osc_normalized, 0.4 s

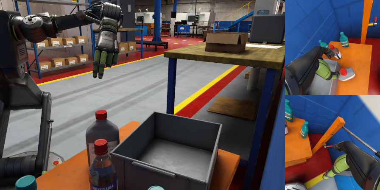R 419 75 1015, 0 0 -100, 100 0 0, 96, tips 15 -12 123, 21 106 124, 4 106 125, -13 107 122, -28 104 102. L 385 504 934, 0 -20 -98, -100 1 0, 61, tips 15 -10 125, 24 -85 125, 6 -85 125, -10 -40 66, -21 -39 60. Camera 1093 527 1094, -93 17 -33, 18 98 0

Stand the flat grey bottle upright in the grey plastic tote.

[0.000, -0.001, 0.000, 0.000, 0.000, 0.000, -1.00, 0.000, 0.000, 0.000, 0.000, 0.000, 0.000, 0.000, 0.000, 0.000, 0.000, 0.000, 0.000, 0.000, 0.000, 0.000, -0.028, 0.111, -0.440, -0.072, 0.009, -0.012, -0.34, 0.000, 0.000, 0.000, 0.000, 0.000, 0.000, 0.000, 0.000, 0.000, 0.000, 0.000, 0.000, 0.000, 0.000, 0.000]
